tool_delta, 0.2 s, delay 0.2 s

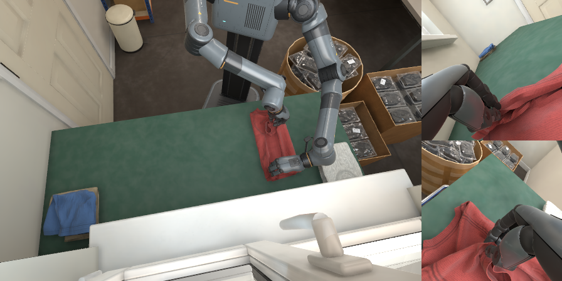R 302 909 480, -20 98 -3, 96 20 17, 0, tips 16 45 120, 24 57 124, 6 56 123, -13 53 121. L 283 933 246, -39 92 -8, 90 40 19, 0, tips 16 -36 123, 24 -49 124, 6 -47 123, -13 -47 121. Base. Camera 974, 1 93 38, 100 -1 0

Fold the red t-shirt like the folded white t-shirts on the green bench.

R500513512503500500500t505526486i498481492m500491496r500500500 L500506502503499500500t506465482i498523488m500509495r500499500
